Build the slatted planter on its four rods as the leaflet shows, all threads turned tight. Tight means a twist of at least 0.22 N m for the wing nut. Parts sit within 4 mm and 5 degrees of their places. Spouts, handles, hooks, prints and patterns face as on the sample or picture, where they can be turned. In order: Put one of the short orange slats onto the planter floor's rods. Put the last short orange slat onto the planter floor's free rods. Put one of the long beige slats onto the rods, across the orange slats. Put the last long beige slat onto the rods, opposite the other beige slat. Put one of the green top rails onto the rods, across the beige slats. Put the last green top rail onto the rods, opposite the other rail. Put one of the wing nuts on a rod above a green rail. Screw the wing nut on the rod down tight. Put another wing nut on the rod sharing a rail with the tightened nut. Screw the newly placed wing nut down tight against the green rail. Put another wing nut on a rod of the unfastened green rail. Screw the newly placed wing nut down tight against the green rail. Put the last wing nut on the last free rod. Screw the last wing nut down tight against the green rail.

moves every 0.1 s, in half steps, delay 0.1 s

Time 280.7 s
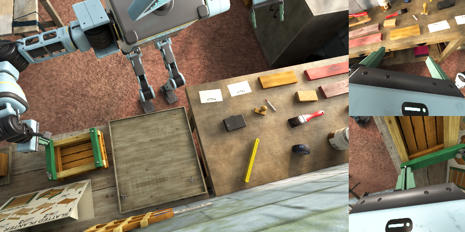C570 R378705296500600500513500401002e355662369 L625691441525558422408538499110e569716514

hold
hold
hold
R502514499501530502500
R502514499501560502500
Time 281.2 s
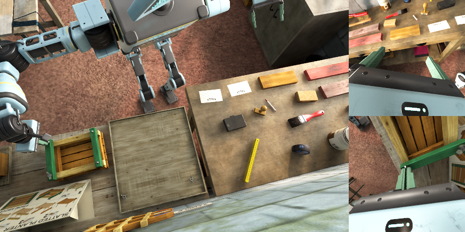C570 R378705296500600500507500400002e355663369 L625691441525558422408538499110e569716514

R502514499499574503500
R502514499499570503500
R502514499501542502500
R502514499501516502500
